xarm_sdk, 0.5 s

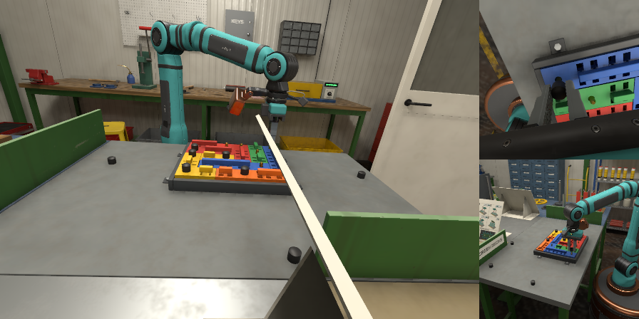R 515 240 76, 0 0 -100, 93 -37 0, 21. Camera 1130 -166 303, -83 40 -39, 40 91 7
arm.set_servo_cartesian([514.6, 239.8, 75.9, -179.9, 0.1, 68.2])
arm.set_gripper_position(159)

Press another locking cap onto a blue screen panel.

arm.set_servo_cartesian([514.1, 239.6, 52.3, -179.2, 0.3, 68.2])
arm.set_gripper_position(0)
